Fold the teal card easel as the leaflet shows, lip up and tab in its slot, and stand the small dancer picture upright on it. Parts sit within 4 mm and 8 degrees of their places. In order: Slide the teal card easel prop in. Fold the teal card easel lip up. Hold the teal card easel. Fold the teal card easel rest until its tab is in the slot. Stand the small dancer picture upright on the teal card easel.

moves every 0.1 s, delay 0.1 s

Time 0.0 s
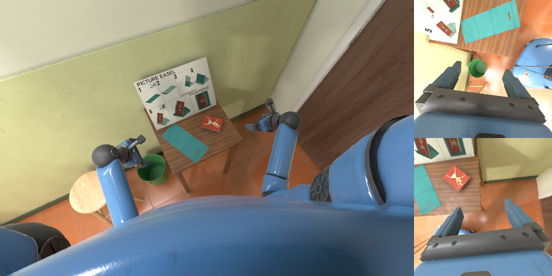C563 R561688368470582549584498554094e553650264 L430683326519589541547528416094e448650230

hold
B501499505
B505496517
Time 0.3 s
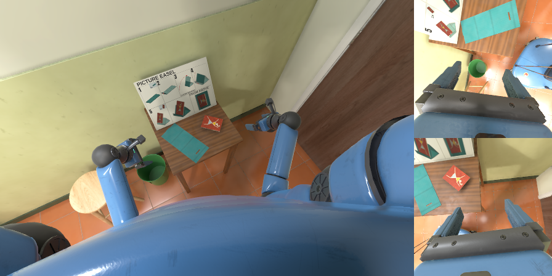C563 R561688369470582549584498554094e553650264 L430683326519589541547528416094e448650230

B511492533
B516489548
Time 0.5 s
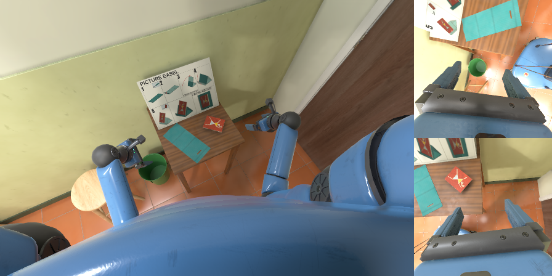C563 R561687369470581550584498554094e553650264 L430683326519589541547529416094e448650231

B519486559
B522485565
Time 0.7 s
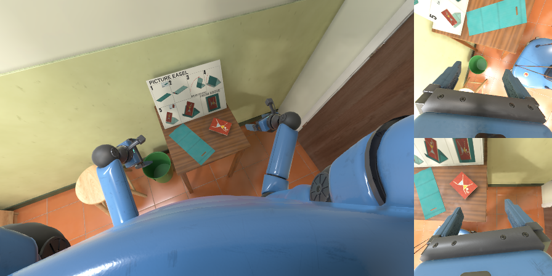C563 R561687369470581550584498554094e553650266 L430683326519589541547529416094e449650231

B522485567
B521486565
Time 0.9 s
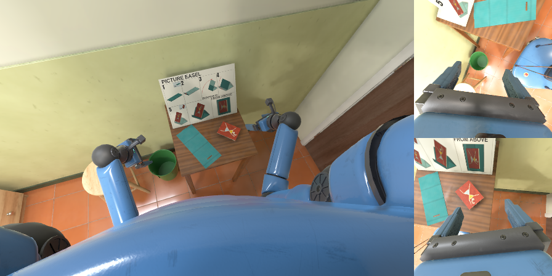C563 R561688368470582549584498554094e553650261 L430683326518589541547528416094e447650229

B518487557
B515490546
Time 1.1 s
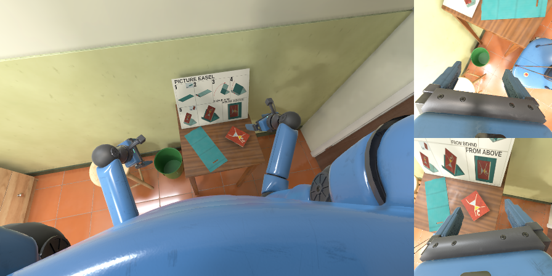C563 R561688368470582549584499554094e553650262 L430683325519589541547528416094e448650229

B510493532
B504497515
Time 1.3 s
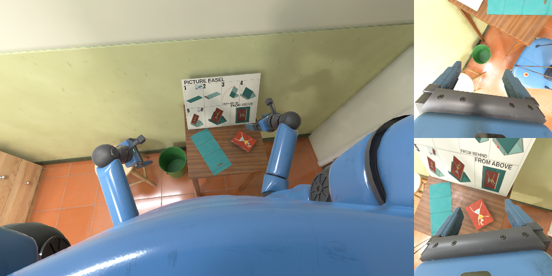C563 R561688368470582549584498554094e553650263 L430683325519589541547528416094e448650229

hold
hold
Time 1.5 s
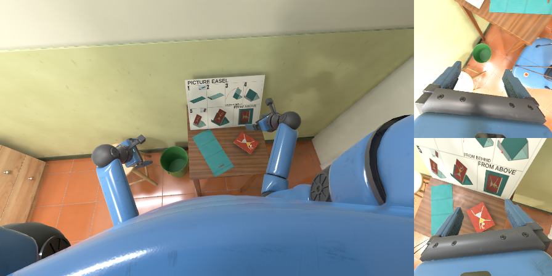C563 R561688368470582549584499554094e553650263 L430683325519589541547528416094e448650229

hold
hold
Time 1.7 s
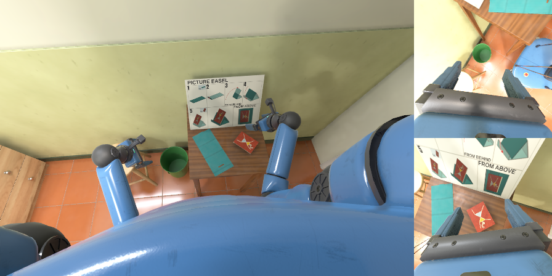C563 R561688369470582549584498554094e553650265 L430683326519589541547529416094e448650230

hold
R495501490502490494500 L509500504499500499460
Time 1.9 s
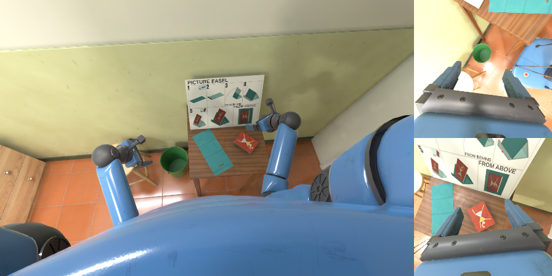C563 R561688369470582550584498554094e553650265 L430683326519589541547529416094e449650230

R489501476504479487500 L518500506499500498460
R484502465506470482500 L526500506499500498460
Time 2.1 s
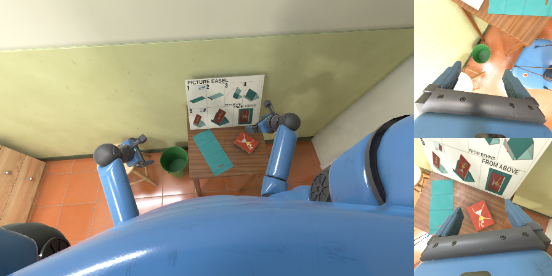C563 R559688365470583548578492562094e552650262 L433683326519590540547527416094e448650229

R481503458507463478500 L531500507499500497500
R481504457508460476500 L533501509499501497460
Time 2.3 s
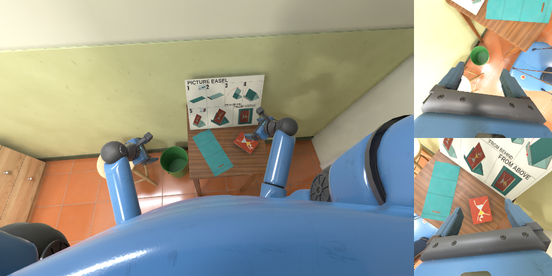C563 R555689357471585545558478579094e550650256 L439683328521590539548526416075e447650230

R481506459508459476500 L533503510499501497460
R482509462508458477500 L533505510499500496460
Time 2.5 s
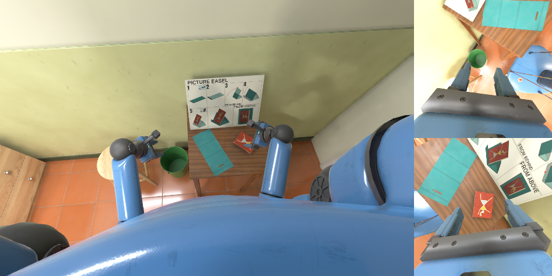C563 R552689350474587543535467588094e548650249 L445683330522589539548525416053e446650231

R483511464508457478500 L533506510498500496461
R484512465508456478500 L533507510498501496500
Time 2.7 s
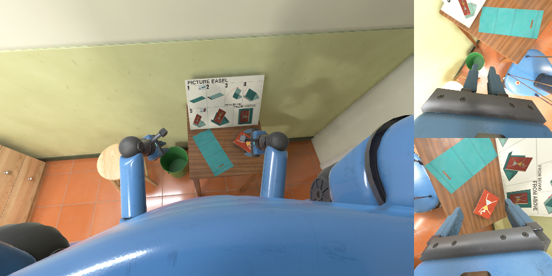C563 R547692339477589539489457590094e547649240 L454685333525589537548522415017e446650232

R485513466508456478500 L533508509499501496500
R486514467508456479500 L532510508499500496500
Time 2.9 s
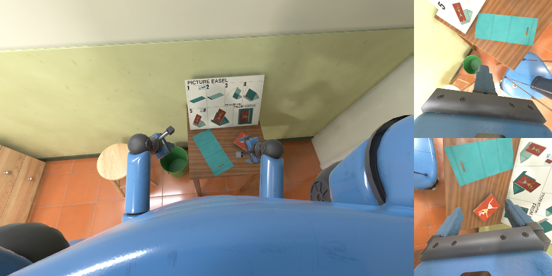C563 R544695331479590537454457578094e548647232 L461687335528589536548519415000e445650235

R486515468508455479500 L531512508499500496500
R486517470509455479500 L530515509498501496500
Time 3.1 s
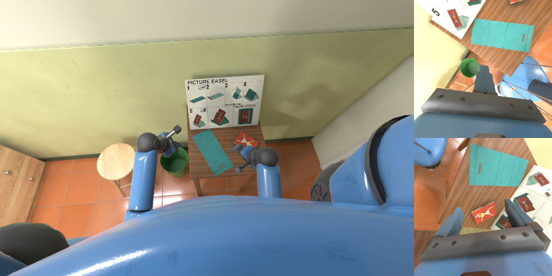C563 R541698324482591536424463554094e550644225 L468689337530589535549517415000e445651237

R487518472509455480500 L529516509498501496500
R488520474509455481500 L528517508498501496500
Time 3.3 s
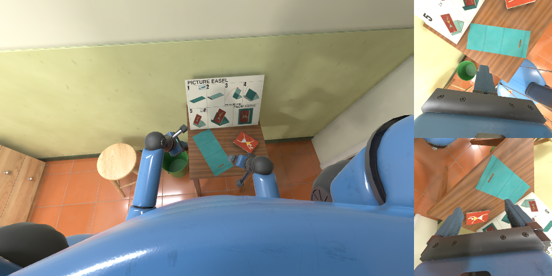C563 R538702318484592537406475522094e554641218 L475693339533588533549514414000e445651240

R488521476509454481500 L527519508499500496500
R488522476509454480500 L525521507499500496500
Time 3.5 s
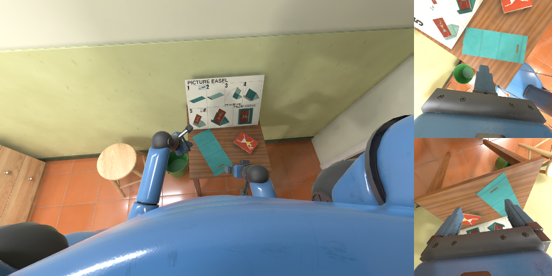C563 R535706312485591537402489487094e559638214 L481697341536588532549512413000e446650243

R489523477509454480500 L524523506498501496500
R490524479509454481500 L523524506498501496500
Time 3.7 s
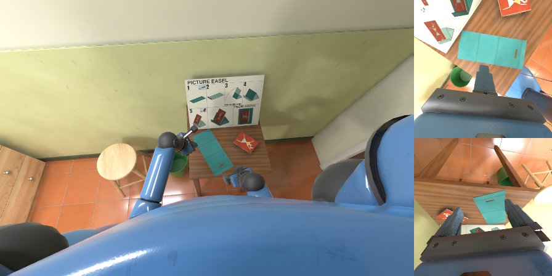C563 R532711307485591539412506453094e566636212 L487702342538587531549509413000e446650245

R490525481509455482500 L522525507499500497500
R490527481510454482500 L520527506499500497500
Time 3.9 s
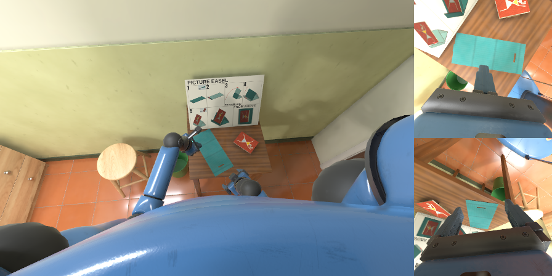C563 R530717302485591540436521426094e574635213 L492708344541586530549507413000e447650249

R490528482510454483500 L518528505498500496500
R491529483510454483500 L517529504498500496500
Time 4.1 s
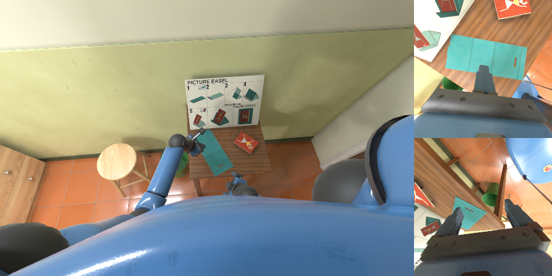C563 R528723298483590541469535411094e582635217 L496714345543586529549505413000e449650252

R491528485510456484500 L515528504499500497500
R493524488508465487500 L511523503499501498500
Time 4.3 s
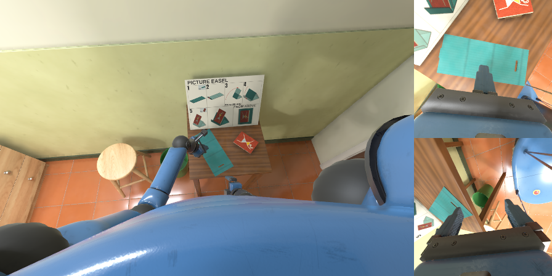C563 R526730295480589541506543410094e587635223 L500720346545585527549502413000e450649255

R495518491506474490500 L507517502499501498500
R497510495503485494500 L504509501
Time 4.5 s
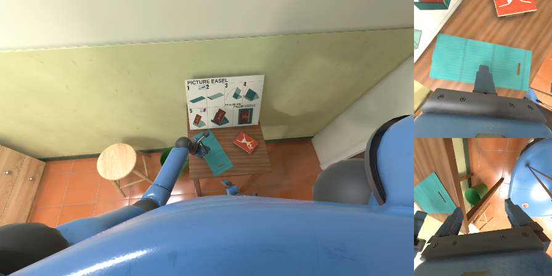C563 R525735292478588541532547418094e590636228 L502725346547584526548500412000e451648259

R499505497501493497500 L502504501
hold
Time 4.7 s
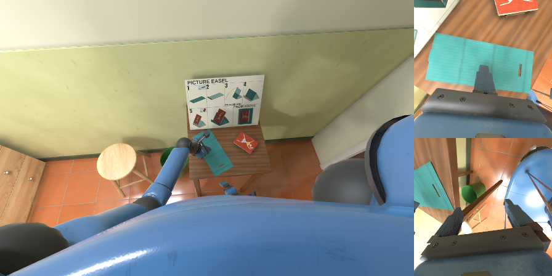C563 R524736291478588541542547422094e591637231 L503727347547584526548500412000e452647260

hold
R500499500500500500500
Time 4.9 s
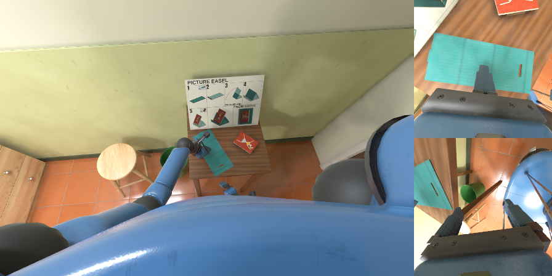C563 R524737291478588541543547423094e591637232 L503727347548584526548500412000e452647261

hold
R500501500 L500501499
R500504500 L501508498
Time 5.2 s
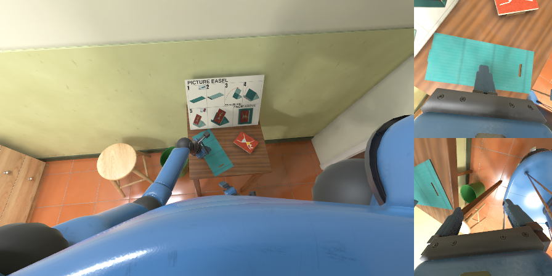C563 R524737291478588541543547423094e591637232 L503727347547584526548500412000e452647261

R499507501 L501515497500499499500
R499509501 L501513498
